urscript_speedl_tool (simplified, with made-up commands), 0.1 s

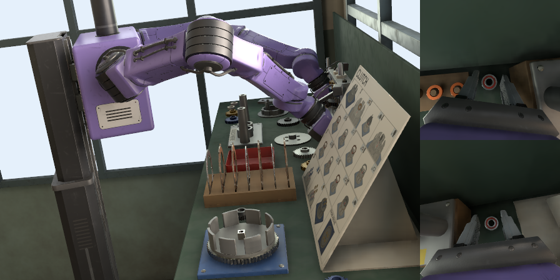R 303 474 1288, 70 71 -6, -8 0 -100, 48. L 356 496 1609, 50 85 -18, -34 0 -94, 48. Base. Camera 1341, -4 30 95, 99 13 0

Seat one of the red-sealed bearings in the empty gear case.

right: speedl(in_tool([0.000, 0.000, 0.000, 0.00, 0.00, 0.00]), a=5)
right: rq_move(126)
left: speedl(in_tool([0.000, 0.000, 0.000, 0.00, 0.00, 0.00]), a=5)
left: rq_move(124)
set_base([0.000, 0.000, 0.00])
